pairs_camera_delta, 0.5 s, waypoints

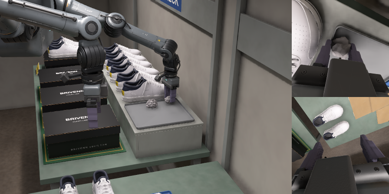R -165 63 1234, 0 91 41, 2 41 -91, 94. L 127 5 2008, 0 91 41, 47 36 -80, 44. Base. Camera 1004, 0 -91 -42

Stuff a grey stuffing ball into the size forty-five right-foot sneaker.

R: position x=+0 y=+0 z=+0 | L: position x=+0 y=-18 z=-9 rotation rx=+0.5 ry=+0.1 rz=-0.2 grip=-5 | base forward=+0 left=+0 turn_left=+0.0
